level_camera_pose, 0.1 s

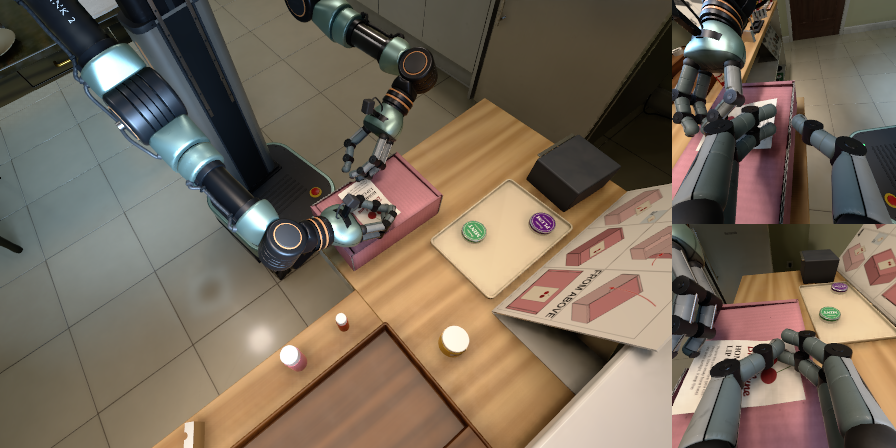R 30 636 380, 76 42 48, 53 0 -84, 0, tips 0 -8 144, 12 5 146, -12 -1 143. L -32 621 477, -61 48 -63, -62 20 76, 17, tips 0 17 145, 12 -16 147, -12 -16 146. Base. Camera 731, -10 87 49, 99 11 0
R507659345576542548553500416000t500500500i500500500m500500500 L492655369439548437438520576017t500500500i500500500m500500500 B500500500

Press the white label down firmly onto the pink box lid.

R506661344576544548553500415000t500500499m500508503 L496652373440551438438519576034t500509500i500491500m500491500
